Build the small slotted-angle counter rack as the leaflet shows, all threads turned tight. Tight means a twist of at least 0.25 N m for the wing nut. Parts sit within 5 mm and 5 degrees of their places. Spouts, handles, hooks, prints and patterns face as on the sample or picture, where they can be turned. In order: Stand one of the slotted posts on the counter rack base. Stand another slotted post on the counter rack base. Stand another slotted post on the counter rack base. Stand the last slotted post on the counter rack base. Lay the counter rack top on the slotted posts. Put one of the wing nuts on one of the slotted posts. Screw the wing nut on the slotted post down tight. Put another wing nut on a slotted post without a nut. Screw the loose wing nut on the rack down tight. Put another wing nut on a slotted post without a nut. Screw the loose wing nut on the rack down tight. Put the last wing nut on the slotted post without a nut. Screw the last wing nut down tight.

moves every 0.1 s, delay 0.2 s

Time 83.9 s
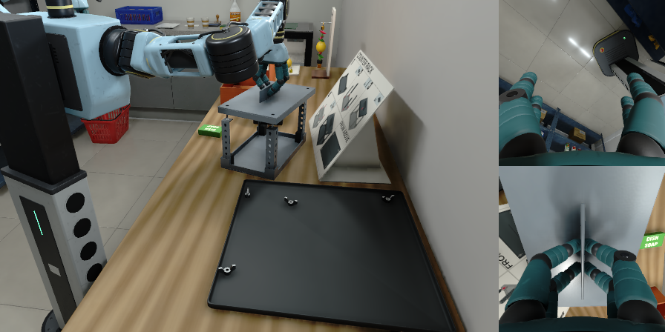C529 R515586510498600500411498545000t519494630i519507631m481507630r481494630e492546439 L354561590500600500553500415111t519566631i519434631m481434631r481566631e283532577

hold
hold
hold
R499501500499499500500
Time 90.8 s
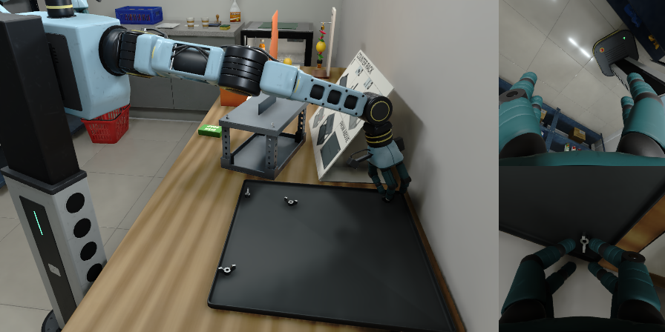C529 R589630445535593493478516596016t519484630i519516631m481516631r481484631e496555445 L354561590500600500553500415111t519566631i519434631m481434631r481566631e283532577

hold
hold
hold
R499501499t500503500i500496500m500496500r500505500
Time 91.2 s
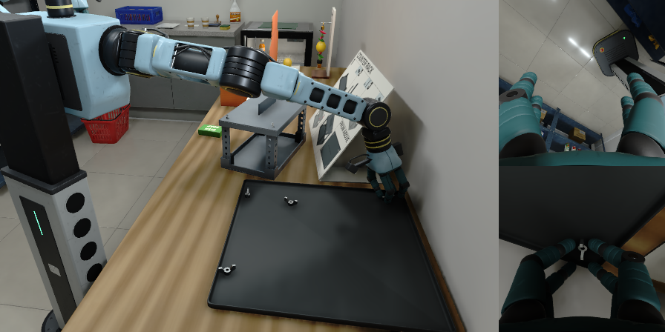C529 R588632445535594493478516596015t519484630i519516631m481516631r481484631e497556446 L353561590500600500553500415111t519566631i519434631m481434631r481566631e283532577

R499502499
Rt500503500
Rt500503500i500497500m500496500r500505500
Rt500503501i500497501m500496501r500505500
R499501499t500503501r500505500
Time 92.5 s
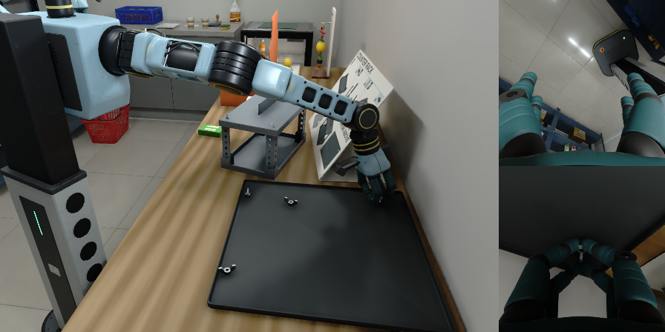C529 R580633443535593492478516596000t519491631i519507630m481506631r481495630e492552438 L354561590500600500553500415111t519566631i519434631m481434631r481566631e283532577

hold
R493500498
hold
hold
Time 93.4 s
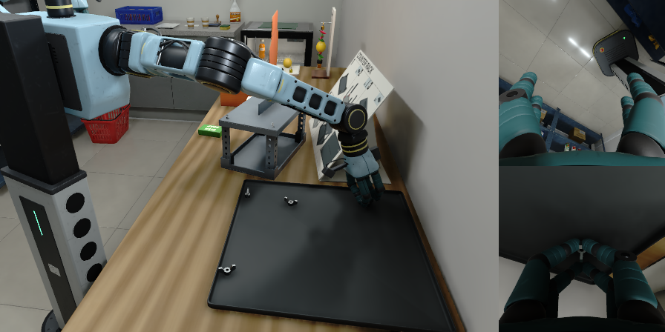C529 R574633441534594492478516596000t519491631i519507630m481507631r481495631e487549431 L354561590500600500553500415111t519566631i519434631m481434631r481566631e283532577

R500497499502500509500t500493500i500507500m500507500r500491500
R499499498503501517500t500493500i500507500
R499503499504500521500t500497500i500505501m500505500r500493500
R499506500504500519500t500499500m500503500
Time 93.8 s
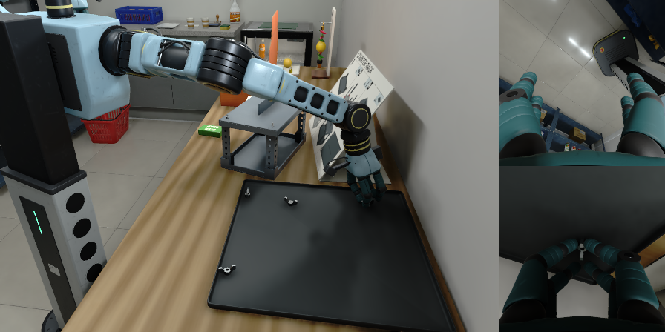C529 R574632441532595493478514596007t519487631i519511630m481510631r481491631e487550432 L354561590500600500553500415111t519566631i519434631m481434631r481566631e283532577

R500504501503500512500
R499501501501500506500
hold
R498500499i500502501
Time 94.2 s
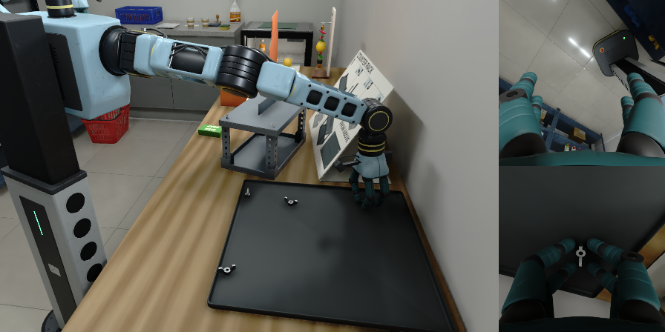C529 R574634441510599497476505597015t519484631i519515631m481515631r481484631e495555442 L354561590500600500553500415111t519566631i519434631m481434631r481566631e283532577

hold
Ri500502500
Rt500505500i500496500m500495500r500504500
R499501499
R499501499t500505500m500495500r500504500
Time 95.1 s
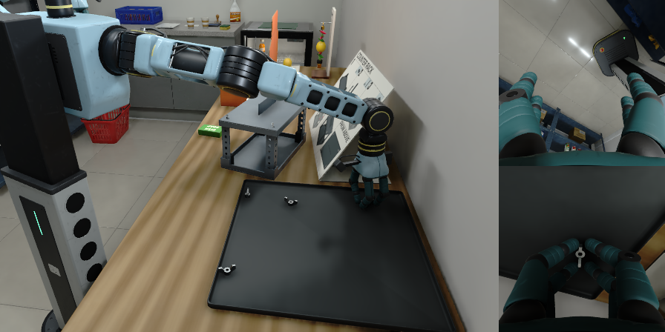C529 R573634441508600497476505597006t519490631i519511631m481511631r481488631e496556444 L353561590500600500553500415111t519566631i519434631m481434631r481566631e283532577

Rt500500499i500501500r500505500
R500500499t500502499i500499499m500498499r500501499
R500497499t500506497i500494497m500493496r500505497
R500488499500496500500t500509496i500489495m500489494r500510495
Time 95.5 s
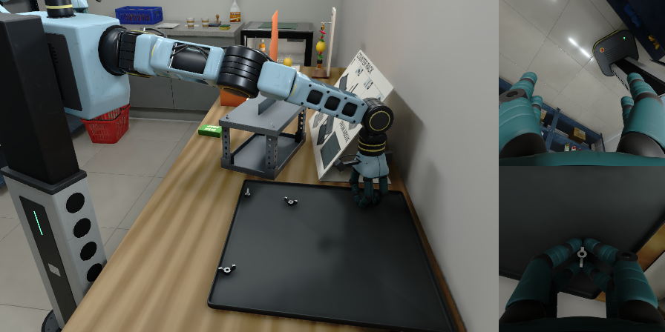C529 R573634441508600497476505597001t519493632i519510631m481507632r481492631e496556444 L353561590500600500553500415111t519566631i519434631m481434631r481566631e283532577

R499474500499489500500i500488495
R498459500498475500500t500506498i500490496m500493497r500508497
R498447500497458501500t500506498i500489496r500507497
R498439499496445502500t500507497i500488495m500492496r500508496
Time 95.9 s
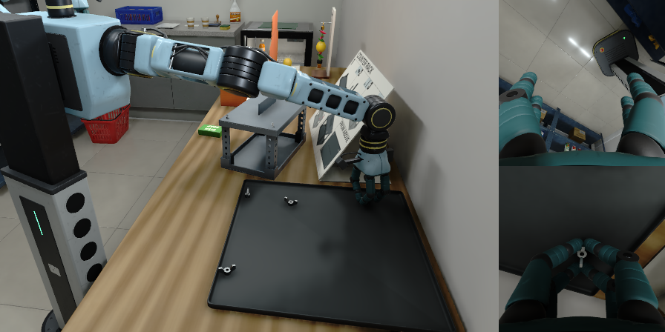C529 R574632441508600497474505596000t519494631i519510631m481504630r481493630e495555443 L354561590500600500553500415111t519566631i519434631m481434631r481566631e283532577

R499436499495437503500t500508496i500487494m500491495r500510495
R499435500495434503500i500486494m500490495
R498435502495434503500t499508496
R496436505496434502500m500489495r500510495
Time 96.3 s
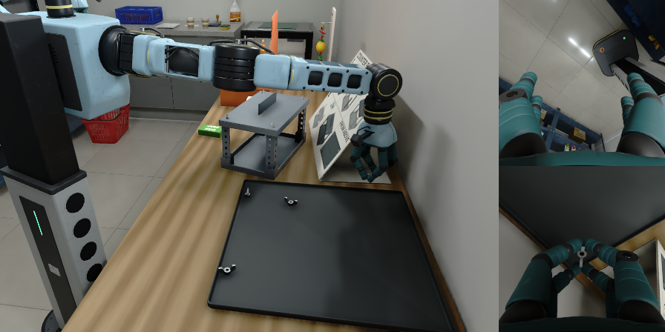C529 R573612441508600498425507565000t519494631i519509631m481504630r481494630e493551439 L354561590500600500553500415111t519566631i519434631m481434631r481566631e283532577

R495438510496434502500i500487494
R492442519496433502500
R489448529496433503500
R486458540496433503500
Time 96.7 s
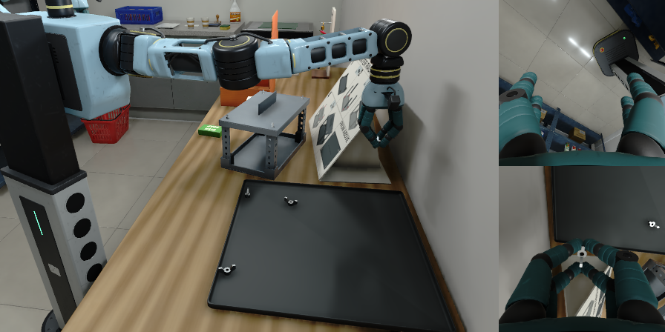C529 R573590442507600498400507494000t519494631i519509631m481504630r481494630e494549441 L354561590500600500553500415111t519566631i519434631m481434631r481566631e283532577

R483471550497434503500
R481484556497434502500
R480496560497433502500
R480506560498433503500
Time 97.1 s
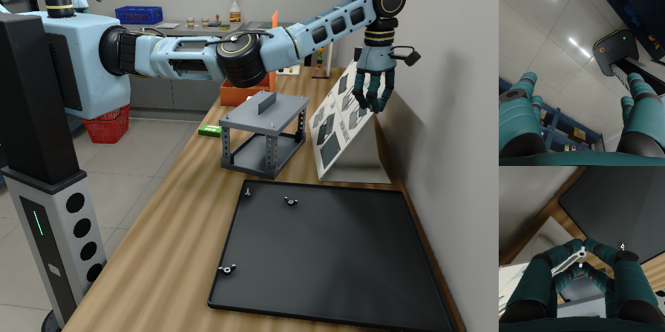C529 R569575454505600498434502425000t519494631i519509631m481504630r481493630e496549445 L354561590500600500553500415111t519566631i519434631m481434631r481566631e283532577

R480512561498433503500
R480516561499433503500
R480517560499433503500
R480517560499433503500
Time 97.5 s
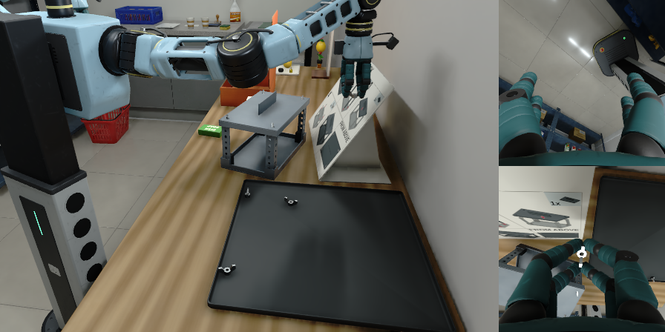C529 R563575474504600498505498400000t519494631i519509631m481504630r481493630e497549445 L354561590500600500553500415111t519566631i519434631m481434631r481566631e283532577

R480517560499433503500
R480517560500434502500e509507523 Le501500500
R480517559500434502500e509506525
R480516559500434502500e509506528
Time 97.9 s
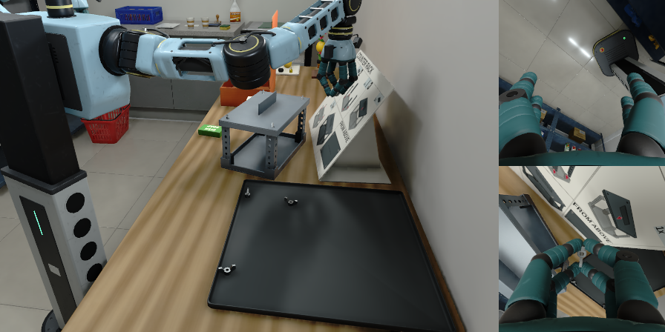C529 R558580492503600498567497426000t519494631i519509631m481504630r481493630e499552451 L354561590500600500553500415111t519566631i519434631m481434631r481566631e283532577

R481516558500434502500e509507532
R482515554500439502500
R484512547500447501500
R488509534501461501500t500507497i500486494r500511495
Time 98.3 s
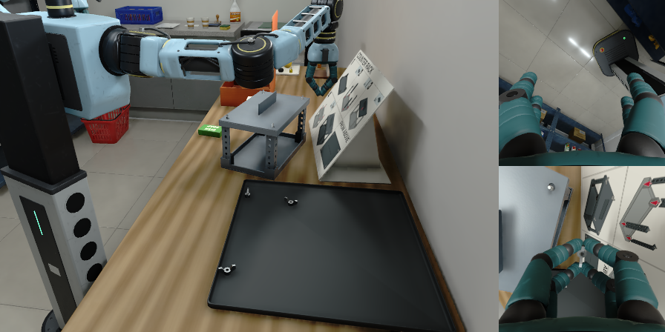C529 R551587515501600499600499505000t519494631i519509631m481503630r481493630e502554460 L354561590500600500553500415111t519566631i519434631m481434631r481566631e283532577

R493505518501478500500
hold
R498499500t499505498i500490496m500494497r500507497
R499499499
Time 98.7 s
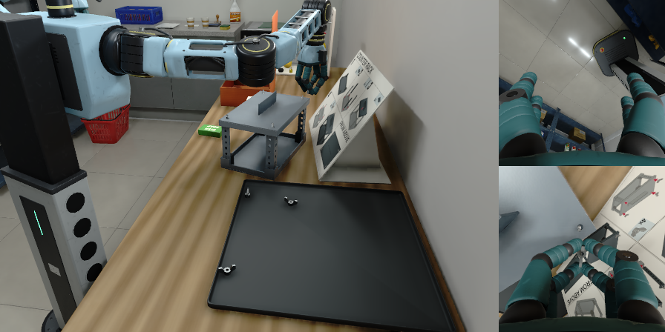C529 R546591528500600499585500553000t519494631i519509631m481503630r481493630e503556468 L354561590500600500553500415111t519566631i519434631m481434631r481566631e283532577

hold
R499500501500499500500
R495501505500492501500
R492502509500485501500
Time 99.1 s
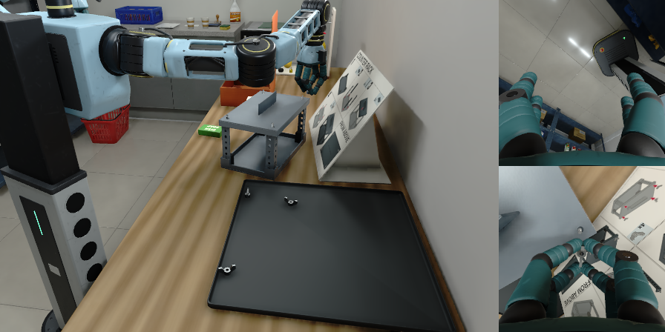C529 R546591529501600500584500555000t519494631i519509631m481504630r481493630e503556468 L354561590500600500553500415111t519566631i519434631m481434631r481566631e283532577

R490503511500482501500
R491503510501483500500
R493502507501487500500
R495501504500492500500
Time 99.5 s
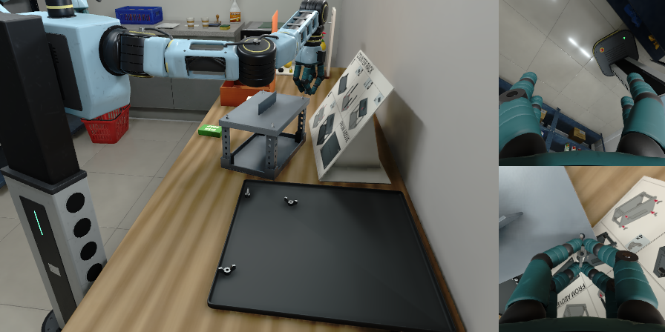C529 R544592531500600500576500565000t519494631i519509631m481504630r481493630e503556470 L354561590500600500553500415111t519566631i519434631m481434631r481566631e283532577

R497502502500495500500
R498504501500498500500
R498506500
R499507499
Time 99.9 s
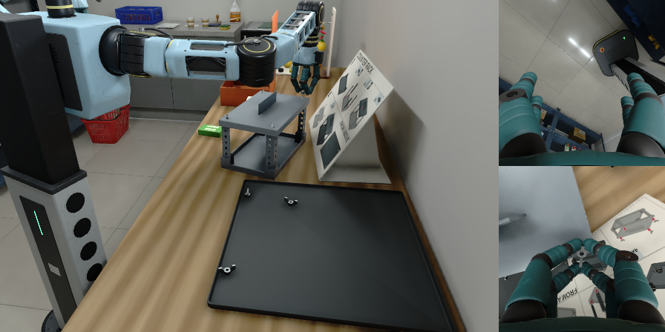C529 R543593533500600500568500574000t519494631i519509631m481504630r481493630e504557470 L354561590500600500553500415111t519566631i519434631m481434631r481566631e283532577

R499505499
hold
R499501499t500505498
hold
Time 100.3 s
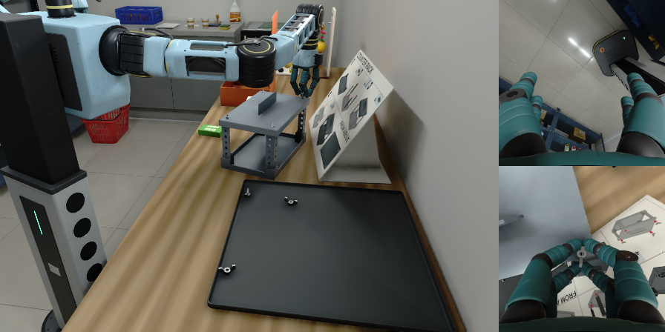C529 R543595534500600500567500574000t519494631i519509631m481504630r481493630e503557470 L353561590500600500553500415111t519566631i519434631m481434631r481566631e283532577

hold
hold
hold
hold
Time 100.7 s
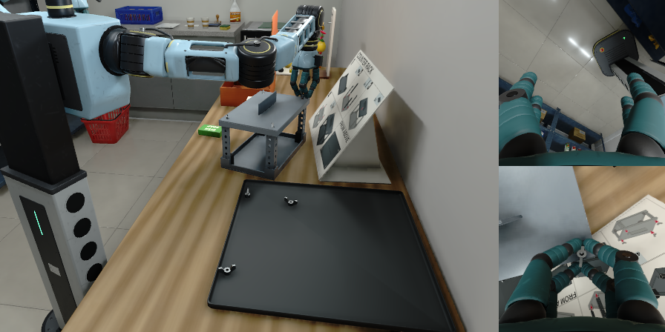C529 R543595533500600500567500574000t519494631i519509631m481504630r481493630e503557470 L354561590500600500553500415111t519566631i519434631m481434631r481566631e283532577

R499499499
hold
hold
R499501499
R499503499500504500500
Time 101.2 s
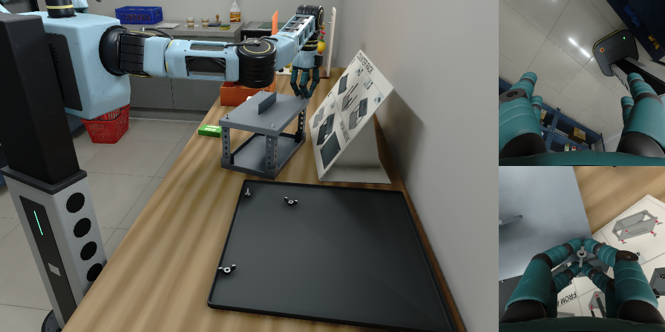C529 R543595533500600500567500574000t519494631i519509631m481504630r481493630e503557470 L354561590500600500553500415111t519566631i519434631m481434631r481566631e283532577

R498503499500523500500
R498501498500545500500
R497500498500561500500
R497500498500567500500t499506497i500488494m500491495r500509496
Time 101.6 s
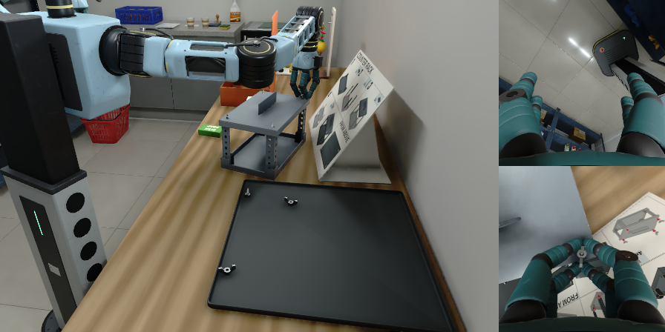C529 R543596533500600500569500572000t519494631i519509631m481504630r481494630e503557470 L354561590500600500553500415111t519566631i519434631m481434631r481566631e283532577

R497500499500569500500t499507497i500487494m500490495r500509496
R497500499500570500500i500486493m500489495r500510495
R497500500500571500500
R497500500500571500500
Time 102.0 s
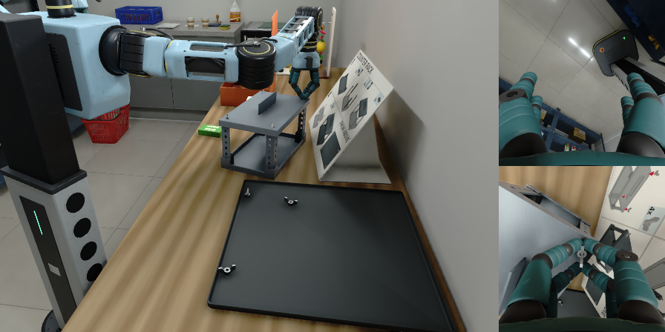C529 R542596533500600500599500512000t519494631i519509631m481504630r481494630e503558469 L353561590500600500553500415111t519566631i519434631m481434631r481566631e283532577

R497500500500570500500
R497500500500570500500
R498500501500570500500e500498500
R498500501500571500500
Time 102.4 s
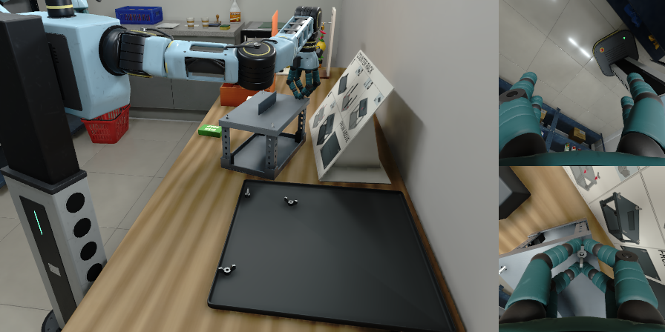C529 R541596533500600500569500428000t519494631i519509630m481504630r481494630e503558469 L354561590500600500553500415111t519566631i519434631m481434631r481566631e283532577

R499500501500571500500
R499500501500570500500
R500500502500570500500
R500500501499570500500
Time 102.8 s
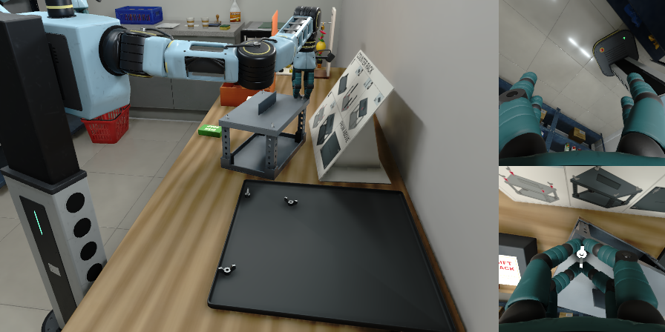C529 R541596534500600500494500400000t519494631i519508630m481504630r481494630e503558469 L353561590500600500553500415111t519566631i519434631m481434631r481566631e283532577

R500500501499570500500
R501500501500570500500
R501500500500571500500
R501500500500571500500
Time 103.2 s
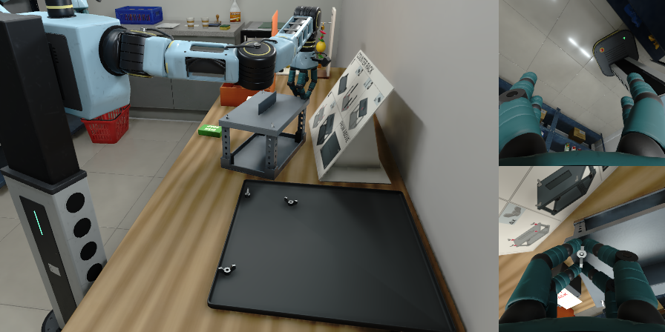C529 R541596534500600500423500437000t519493631i519508630m481504630r481494630e503558470 L354561590500600500553500415111t519566631i519434631m481434631r481566631e283532577

R501500499500570500500
R501500499500570500500
R501500499500570500500
R501500498500570500500
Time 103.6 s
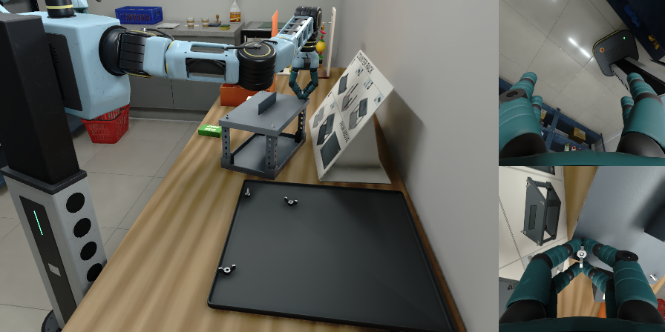C529 R542596535500600500401500514000t519493631i519508630m481504630r481494630e503559471 L354561590500600500553500415111t519566631i519434631m481434631r481566631e283532577

R501500498500570500500
R500500498500571500500
R500500498500571501500
R500500498500567501500
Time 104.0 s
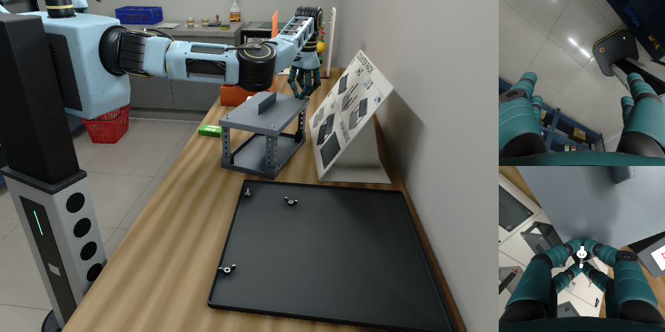C529 R542596534500600500435500576000t519494631i519508630m481504630r481494629e503560471 L354561590500600500553500415111t519566631i519434631m481434631r481566631e283532577

R499500498500547500500e500499499
R499500498500525500500
hold
Rt500505498i500491496m500493496r500506498
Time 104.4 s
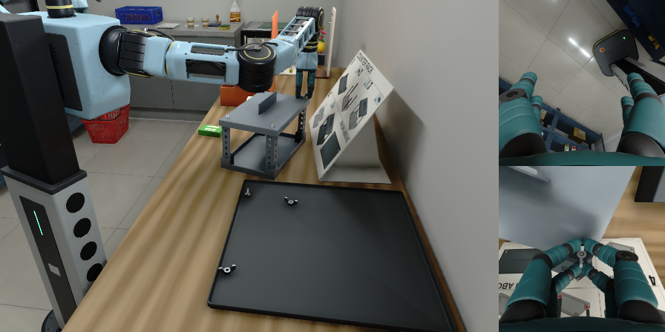C529 R543596534500600500516500599000t518493631i519508630m481504630r481494629e503560471 L354561590500600500553500415111t519566631i519434631m481434631r481566631e283532577

Rt500506497i500490495m500492496r500507497
Rt500506498i500491496
R499499500t500503499i500495498m500496498r500504498
R499497500t499500500i500499500m500500501r500499500
R499492500t500498500i500502500m500502500r500498500
R499486499t500496500i500504500m500504500r500496500
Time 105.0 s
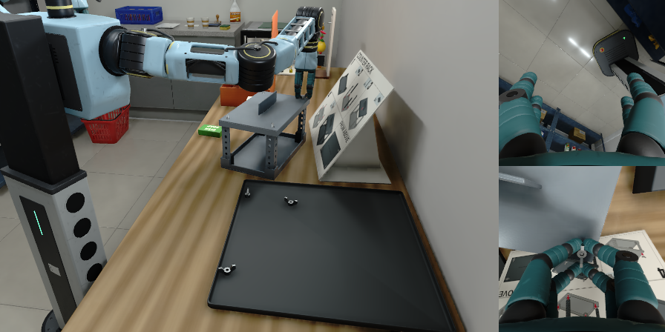C529 R543596534500600500523500597000t519493631i519509630m481504630r481494630e503560471 L354561590500600500553500415111t519566631i519434631m481434631r481566631e283532577

R498483499500488500500t500491499i500509499m500511499r500491500
R498485500500466500500i500507500m500510500r500491501
R499490501500446500500i500503500r500494501
R501495502500434500500t500499500
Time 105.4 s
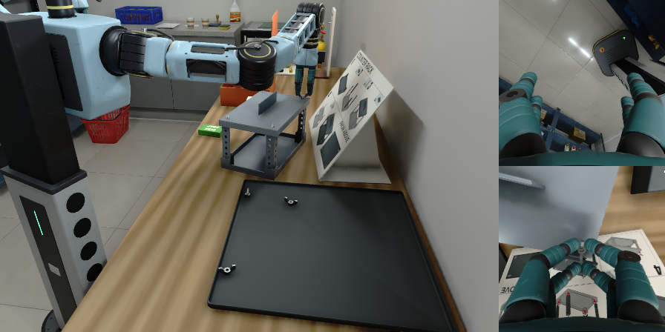C529 R543593534499600500520500598008t519489631i519513631m481508630r481490630e503559471 L354561590500600500553500415111t519566631i519434631m481434631r481566631e283532577

R501498503500431499500
R500499505501430499500
R498499506501429500500
R497499506500429500500
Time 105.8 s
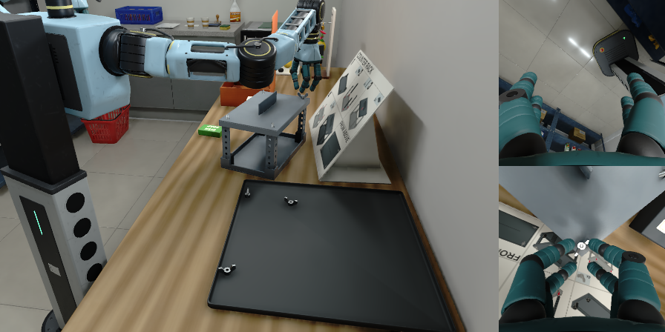C529 R543591534499600500463500593017t519483631i519516631m481515631r481485631e504558473 L354561590500600500553500415111t519566631i519434631m481434631r481566631e283532577

R495499505500429500500
R493499504500430499500
R490499503500430500500
R489499501500430500500
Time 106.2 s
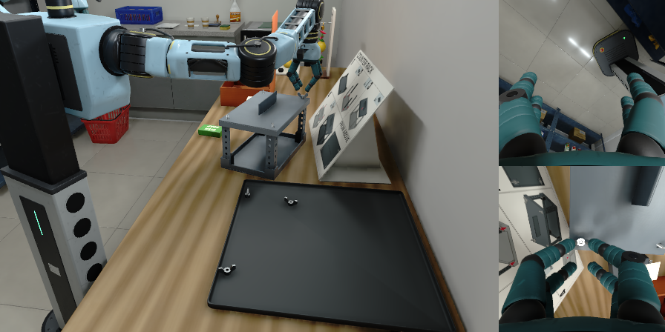C529 R543591536499600500406499535016t519484631i519516631m481516631r481484631e504558475 L354561590500600500553500415111t519566631i519434631m481434631r481566631e283532577

R489499498501429500500
R490500494501429500500
R491500491501429500500
R493500490500430500500
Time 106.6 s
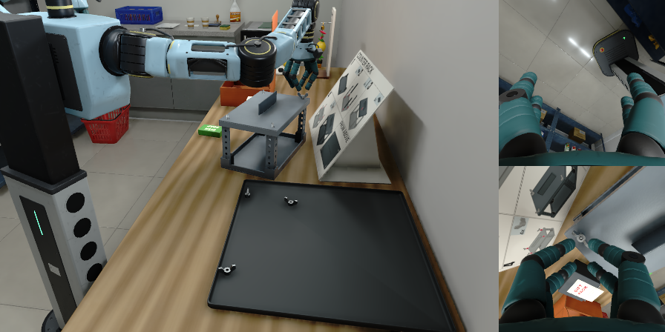C529 R539590538500600500416500446016t519484631i519516631m481516631r481484631e504558474 L354561590500600500553500415111t519566631i519434631m481434631r481566631e283532576

R496499489500430500500
R499499488500430500500
R501499488500429500500e499495489
R503500489500429500500
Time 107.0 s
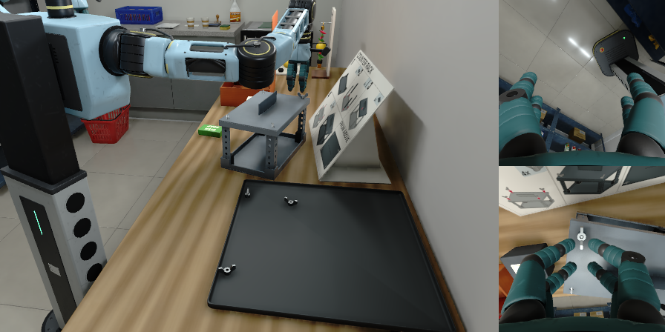C529 R537591535500600500484500401016t519484631i519516631m481516631r481484631e503557469 L354561590500600500553500415111t519566631i519434631m481434631r481566631e283532577

R505499490500430500500
R506499491500430500500
R508499493500430500500
R509499494501429500500
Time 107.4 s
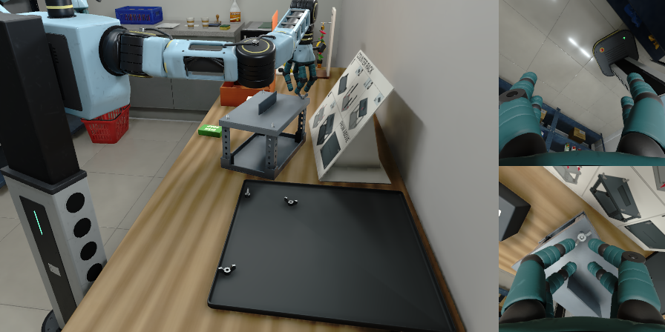C529 R538591531500600500562500421016t519484631i519516631m481516631r481484631e503556466 L354561590500600500553500415111t519566631i519434631m481434631r481566631e283532577

R510500497501429500500
R510499499500429500500
R510503502500430500500
R509511504500430500500
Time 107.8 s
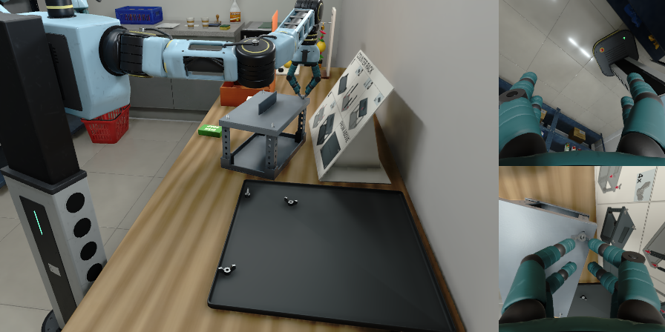C529 R541591529500600500598500482016t519484631i519516631m481516631r481484631e503556466 L354561590500600500553500415111t519566631i519434631m481434631r481566631e283532577

R507514505500442500500
R504510503500463499500
R501504501
hold
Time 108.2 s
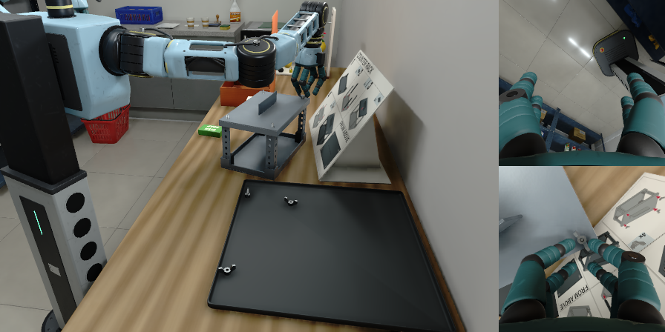C529 R545593530499600500575501566016t519484631i519516631m481516631r481484631e503557469 L354561590500600500553500415111t519566631i519434631m481434631r481566631e283532577

hold
hold
R496502497500523500500
R493505495500545500500
